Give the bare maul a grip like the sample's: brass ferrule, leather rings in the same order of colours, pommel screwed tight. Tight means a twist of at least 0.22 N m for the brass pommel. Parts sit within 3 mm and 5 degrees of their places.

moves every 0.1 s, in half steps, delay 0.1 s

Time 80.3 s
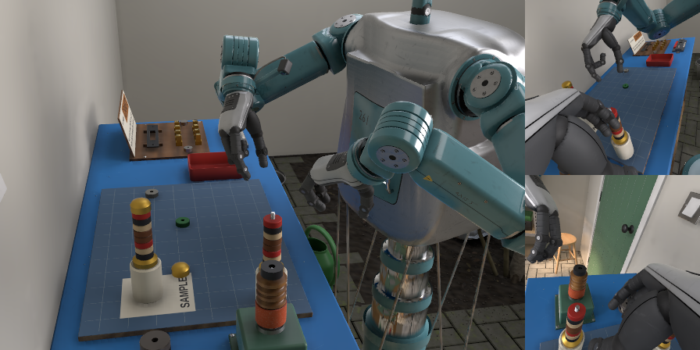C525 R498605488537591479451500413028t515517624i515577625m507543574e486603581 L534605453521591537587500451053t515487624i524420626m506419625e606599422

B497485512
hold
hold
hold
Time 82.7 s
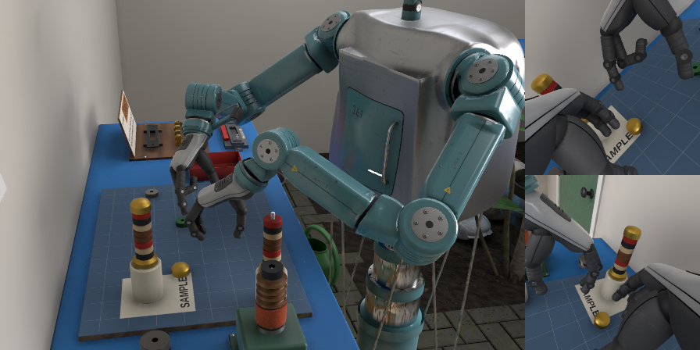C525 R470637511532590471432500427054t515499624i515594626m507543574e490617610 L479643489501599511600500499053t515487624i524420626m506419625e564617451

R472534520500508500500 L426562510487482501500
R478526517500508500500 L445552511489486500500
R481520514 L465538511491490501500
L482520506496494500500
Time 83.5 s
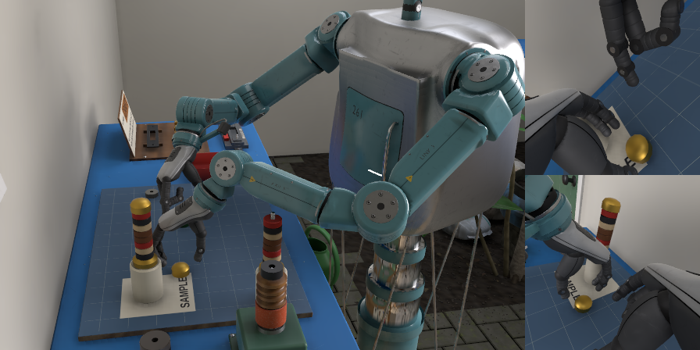C525 R462645517529591469427500432054t515499624i515594626m507543574e493619615 L461658492500600500599500514053t515487624i524420626m506419625e552618466

L499522508t500495500i500505500m500504500
L497540516
L497542516t500495500i500505500m500504500
L499528508t500496500i500505500m500504500
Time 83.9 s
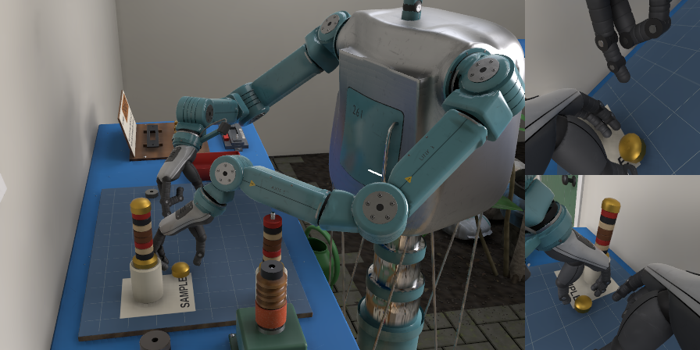C525 R462645517529591469427500432054t515499624i515594626m507543574e493619615 L461663494500600500599500514045t515483624i524424626m506423625e552620468

L500516500t500496500i500505500m500504500
Li500506500m500504500
L500502500t500497500i500506500m500504500
Lt500496500i500506499m500504500
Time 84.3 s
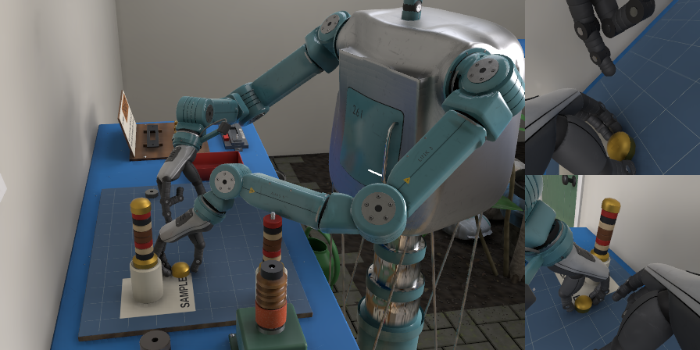C525 R462645517529591469427500432054t515499624i515594626m507543574e493619615 L461665494500600500599500514037t515480624i524428626m506427625e552620469

Li500507499m500504500
Lt500501500i500502499m500504500
Lm501504501
Lt500499500m500499500
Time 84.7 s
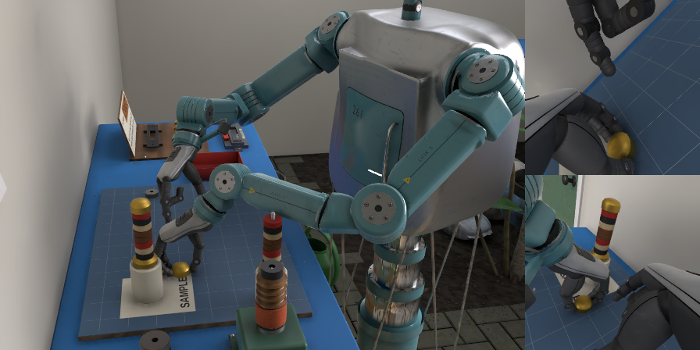C525 R462645517529591469427500432054t515499624i515594626m507543574e493619615 L461665494500600500599500514032t515478624i524431626m506431625e552620469

Lt501491499i499505500m500502499
Lt501483497i499508499m500505498
Lt502479495i499510498m500508497
Rt500496500i500504500 L503492497500504500500i499511497
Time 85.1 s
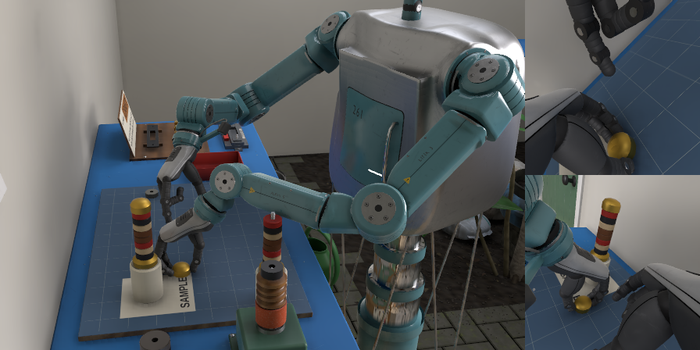C525 R462645517529591469427500432054t515499624i515594626m507543574e493619615 L461665494500600500599500514030t515477624i524432626m506432625e552620469

L512472492500510500500t502480495i498512497m500509497
L520444485502520501500
L529420478502530501500
R508500492499500497500 L536408472500536500500
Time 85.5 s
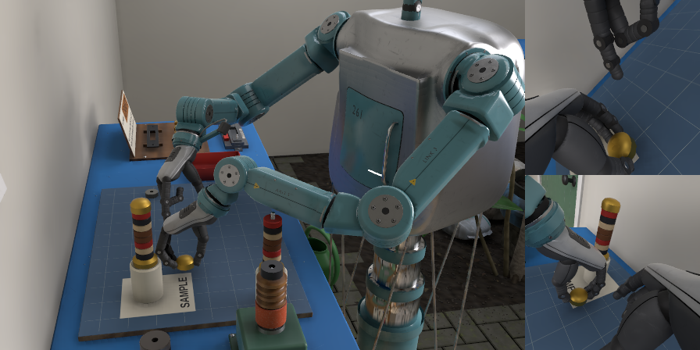C525 R462645517529591469427500432060t515495624i515598626m507543574e493619615 L465656491500600500600500501029t515476624i524432626m507433625e555618461

R520504478497500497500 L541404470500540500500e518460432
R536506461494500493500 L545404467500540500500
R550508445491500492500 L547404466500540500500
R558510436489500489500 L551408463501540498500
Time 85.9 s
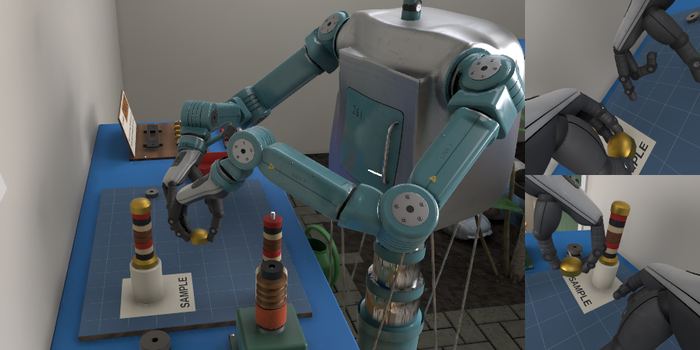C525 R469646510533588465427500432060t515495624i515598626m507543574e494622610 L474637485499600500596501473029t515476624i524432626m507433625e560610448

R561512433488500488500 L554412460501542498500
R564512432488500488500 L560418456500542500500
R564512432487500490500 L567426450500540500500
R565512430487500490500 L570440447501538498500
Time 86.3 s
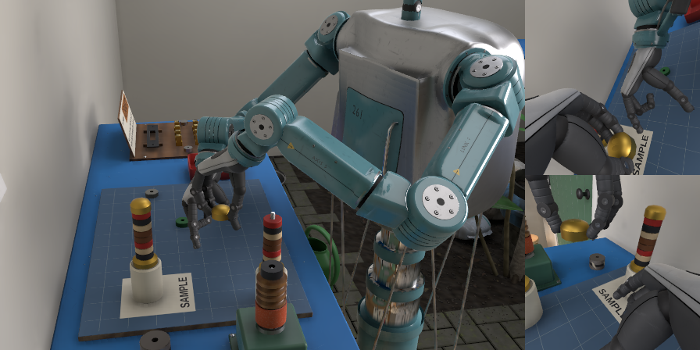C525 R480648497539582459427500432060t515495624i515598626m507543574e498626603 L484622477499600500586501449029t515476624i524432626m507433625e564604441

R565512430488500488500 L573458446501536498500
R561512433488500488500e530516456 L564476453500532500500
R556514439489500491500 L551490463500524500500
R548512449491500492500 L532496477501516498500
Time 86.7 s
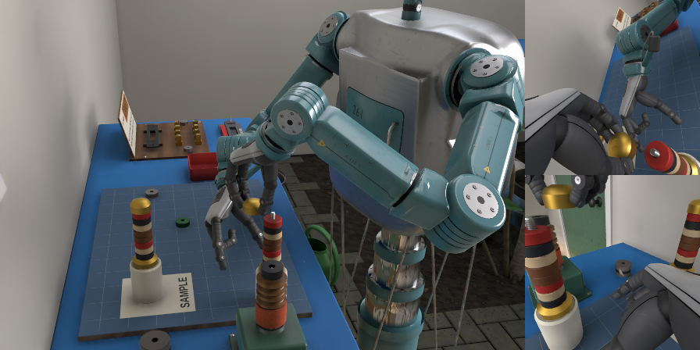C525 R495651481546574451427500431060t515495624i515598626m507543574e506631591 L499614466499600500571501429029t515476624i524432626m507433625e575599432

R536510461492500492500
R524508475
L500500500
R503500499498500499500
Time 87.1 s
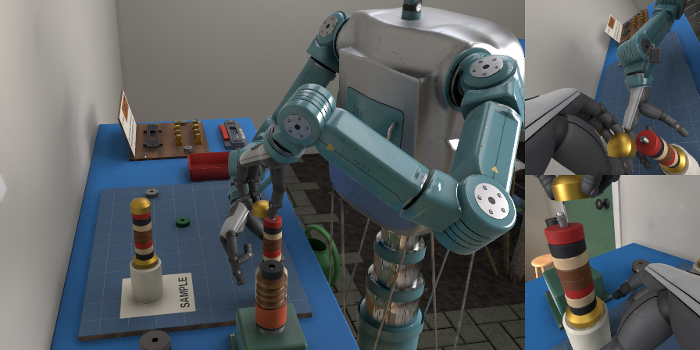C525 R501652475549571449427501431060t515495624i515598626m507543574e510632587 L501614465500600500568500427029t515476624i524432626m507433625e576599431

hold
hold
R508500491t500503500i500498500 L512500512t503476493i499513497m499510497
R519500482t500505500i500495500 L523502523t504470489i498516495m499513495
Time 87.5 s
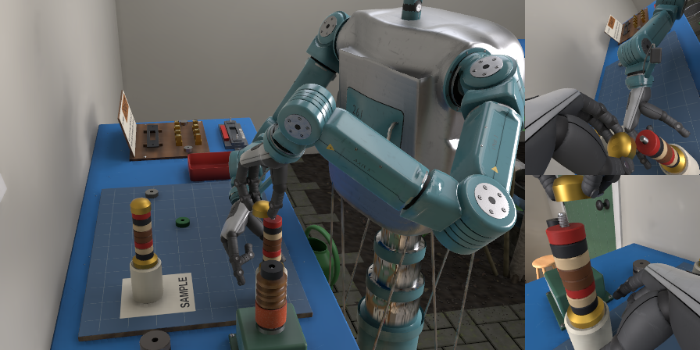C525 R501652475549570449427500431060t515495624i515598626m507543574e510633587 L501614465500600500568500427029t515476624i524432626m507433625e577599431

R522498479t500505500 L525504524t504469489i498517495
R516498483499502502500t500505500i500496500 L517504516t503468489i497518495m499514495
R508500491t500505500i500496500 L509506508i497518494
Rt500505500i500496500 L503508503
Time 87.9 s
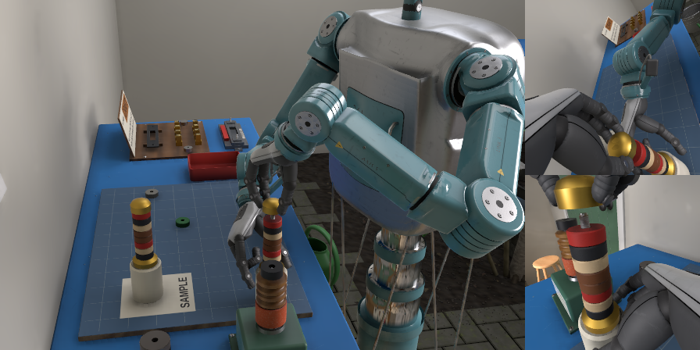C525 R505652471548571448427500432050t515503624i515591626m507543574e513633583 L506615470500600500568500427028t515476624i524432626m506433625e580601431

Rt500505500i500496500 L500512500m500514494
Rt500504500i500496500 L500516500
Rt500504500i500496500 L500512500
Rt500504500i500496500
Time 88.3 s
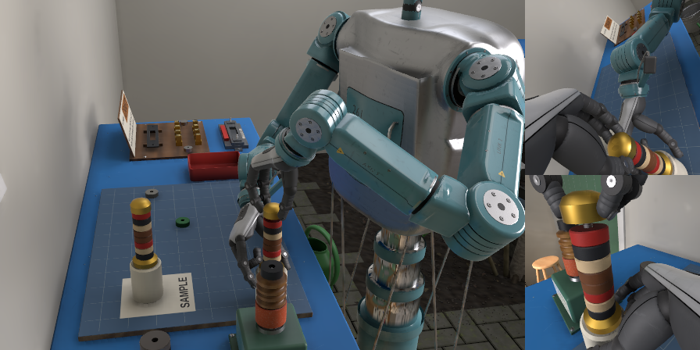C525 R505652471548571448427499432042t515508624i515586626m507543574e513633583 L506618470500600500569500427028t515476624i524432626m506434625e581602431

Rt500504500i500496500 L500502500
Rt500504500i500496500
Rt500504500i500496500
Rt500499500i500495500
Ri500499500 L500502500500510500500
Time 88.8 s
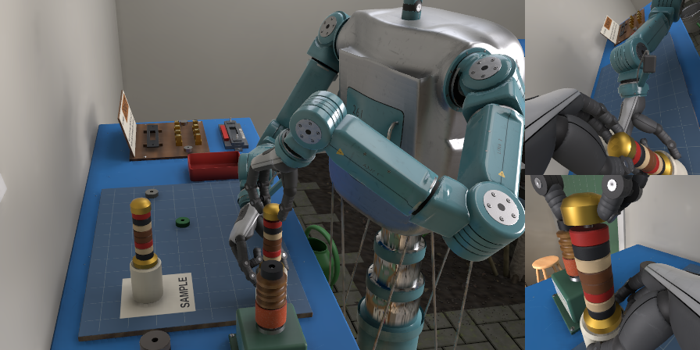C525 R505652471548571448427499432036t515511624i515581626m507543574e513633583 L506618470500600500569500427028t515476624i524432626m506434625e581602431

R500502500t501510499i501490499m500500499 L500502500500528500500
R500504500t501523497i502478496m500500497 L500502500498554499500
R500506500t502532493i503469492 L502502501498580499500
R500506500m500500497 L502502501500598500500
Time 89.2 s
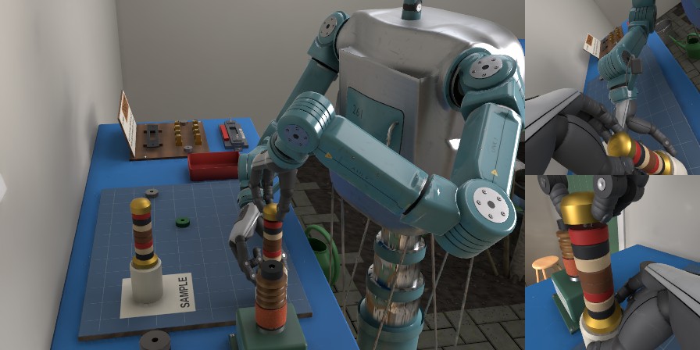C525 R505652471548571448427499432033t516513624i516579625m507543571e513633583 L506618470500600500539500408028t515476624i524432626m506434625e574600433

R500506500t502533493i503468492m500500497 L501502503500604500500e429458519
R499508502m500500497 L501502503500606500500e434432513
Rm500500497 L500502500500606500500e437416514
R500508500 L501502498500604500500e438418523
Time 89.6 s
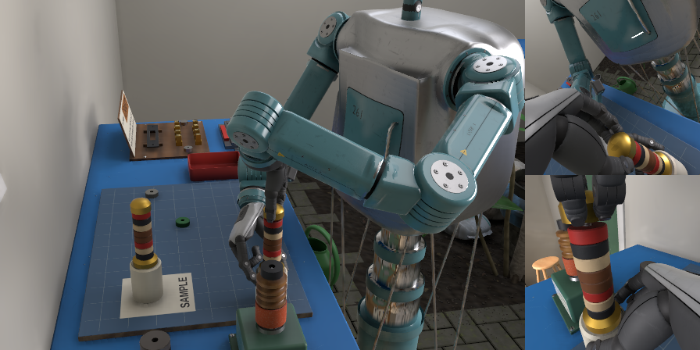C525 R505653471548570447427499432033t516513625i515578625m507543568e513634584 L506618470500600500474500403028t515476624i524433625m506434625e563593436

Rt501534492m500500497 L503502499500604500500e442418529
L503502499499604502500e446418534
L501502498499604502500e456416538
Rt500533492m500501498 L501502498500596500500e464424539
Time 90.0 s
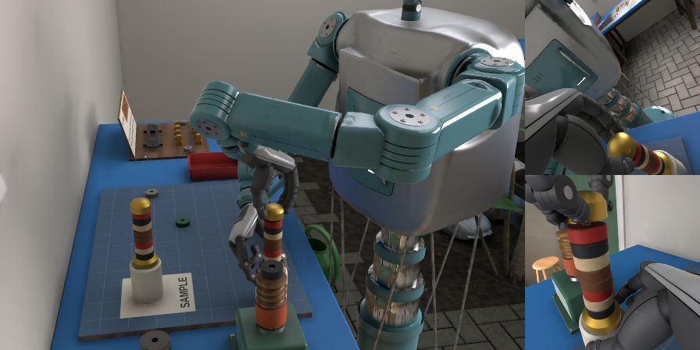C525 R505653471548570447427499432033t517513625i515578625m507543565e513634584 L506618470500600500416500446028t515476624i524433625m506434625e551576441

L501502498500576500500e476440531
L501502498500550500500
L501502498500524500500
hold
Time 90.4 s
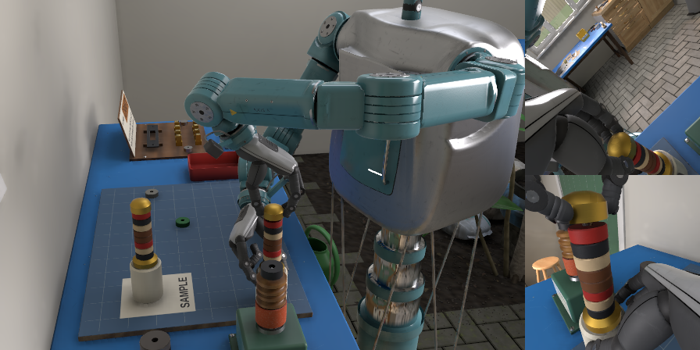C525 R505653471548570447427499432034t517513624i515578625m507544563e513633584 L506618470500600500400500491028t515476624i524433625m506434625e546564447

hold
L501502498500498500500t502474492i498514496m500511496e500492500
L501502498500494500500t501490498i499505499m500504499e503488499
L500502500500486500500t500501500i500499500m500499500e503494497
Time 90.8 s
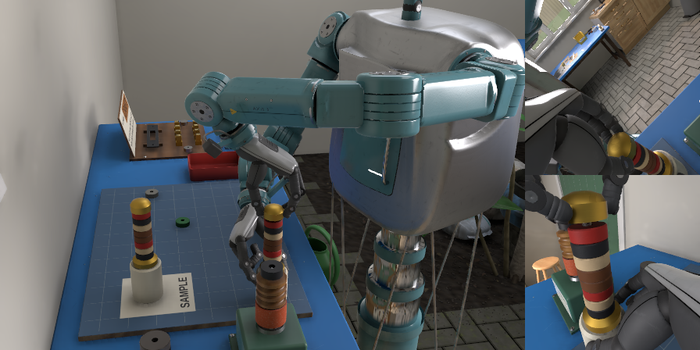C525 R505653471548570447427499432034t517513624i515579625m507544563e513634584 L507618470500600500400500491028t515476624i524433626m506434625e546563448

L501502498500476500500t500501500m500499500
R500508500503500499500 L499502497500458500500t501501500i500498500m500498500
Rt499533492m500501499 L498502499500438500500t501501500i500497500m500498500e520504478
L498502499500416500500t501503500i500495500m500495500
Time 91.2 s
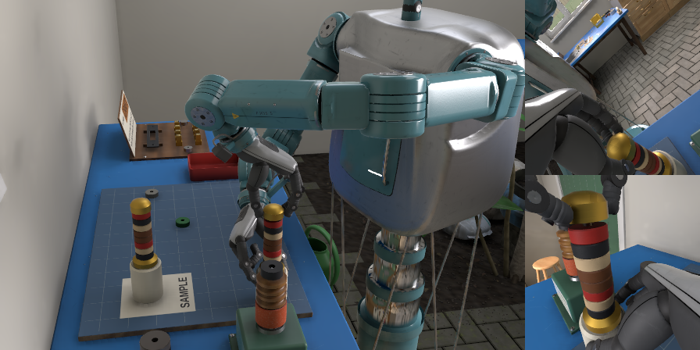C525 R505653471548570448427499432034t516513624i515578625m507545563e513634583 L507618470500600500407500463034t515480625i524430626m506431625e548563445

L500502500500400500500t500505500i500494500m500493500e548500453
L501502498500394500500t500503500
R499508502 L499498497502392501500t500501500m500497500
L498500499502392501500e583494444
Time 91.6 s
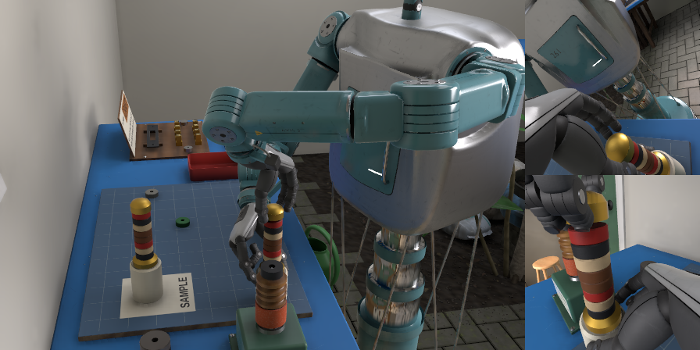C525 R505652471548570448427499432034t516513624i515579625m507545563e513633583 L507619470500600499448499415044t515483625i524425626m506424625e556563438

L500500500502392501500t500499500
L500500500500392500500
L500500500500394500500e587480465
L498500499501396503500
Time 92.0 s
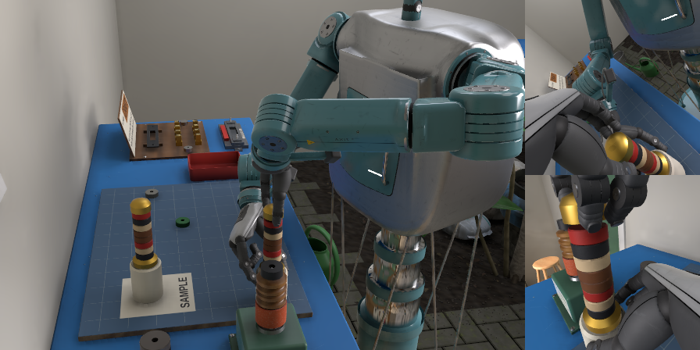C525 R505652471548570448427499432034t516513624i515579625m507545563e513634583 L506619470501600499532499405043t515482625i524424626m506424625e577561426

L500498500501400503500e564460488
L500498500502410501500
L499498502502422501500
L499502502502428501500
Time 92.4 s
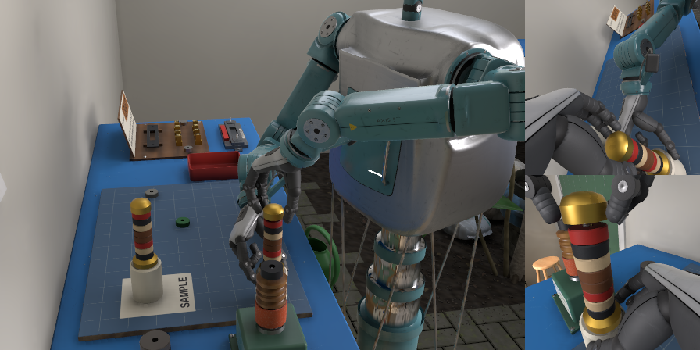C525 R505652471548570448427499432034t516513624i515579625m507545563e513634583 L507619470500600499579500438043t515482625i524424626m506424625e586554424

L499502502501430498500e504488502
L498500499501428498500e494512498
L497500497500424500500
L496500498499414502500
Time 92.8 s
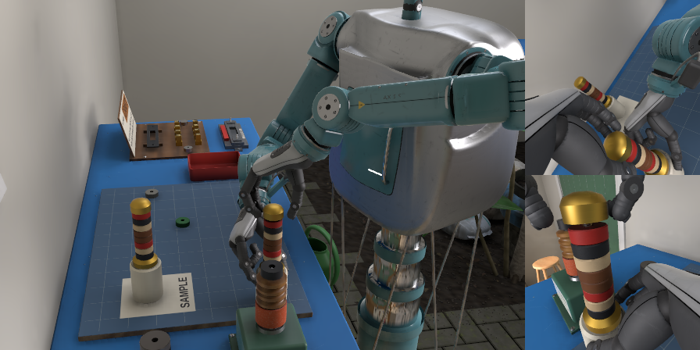C525 R505652471548570448427499432034t516513624i515579625m507545563e513633583 L507619470501600500599499484043t515482625i524424626m506424625e588551425

L496500500499404502500
Rt498533492 L496500500501396503500e420482535
L498500499499392502500
L498500499500392500500
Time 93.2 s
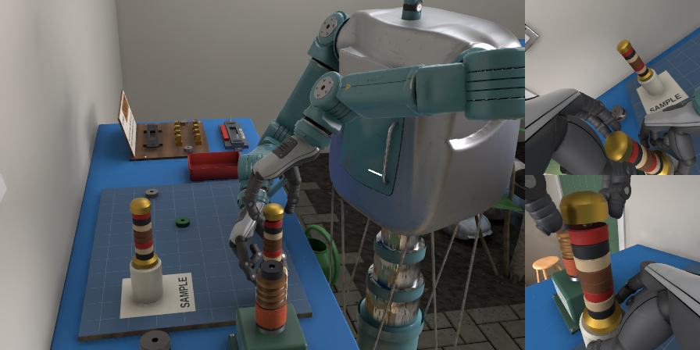C525 R505652471548570448427499432034t515513624i515579625m507545563e513633583 L506619470500600500586500551043t515482625i524424626m506424625e577550428

L498500499500392500500e407492560
L500502500500406500500
L499500502500428500500
L500502500501456498500
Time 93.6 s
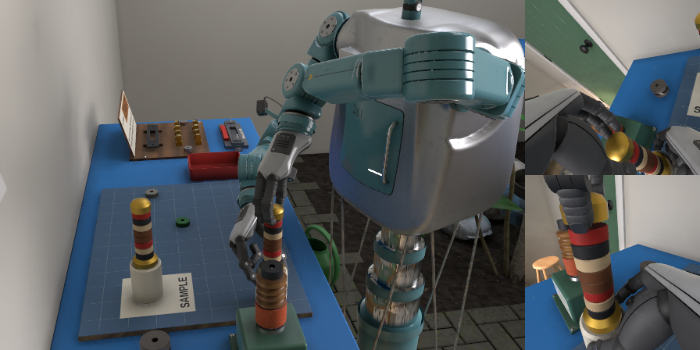C525 R505652471548570448427500432034t515513624i515579625m507545563e513633583 L506619470499600500528500596043t515482625i524424626m506424625e557548440

hold
hold
hold
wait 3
L498502499
